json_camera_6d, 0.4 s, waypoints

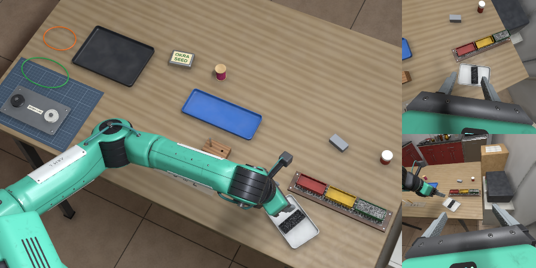R 287 323 1344, 30 -43 85, 95 22 -22, 110. L 198 152 1612, 46 20 86, 50 75 -44, 60. Camera 1632, -6 -47 -88
{"right": {"position": [0.287, 0.323, 1.344], "rotation": [0.087, -0.877, -0.473, 0.950, 0.215, -0.225], "gripper": 0.110}, "left": {"position": [0.198, 0.152, 1.612], "rotation": [0.734, -0.634, -0.243, 0.499, 0.746, -0.440], "gripper": 0.060}}

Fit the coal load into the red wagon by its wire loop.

{"right": {"position": [0.287, 0.323, 1.344], "rotation": [0.085, -0.877, -0.474, 0.950, 0.214, -0.225], "gripper": 0.110}, "left": {"position": [0.232, 0.191, 1.647], "rotation": [0.652, -0.733, -0.194, 0.633, 0.667, -0.394], "gripper": 0.060}}
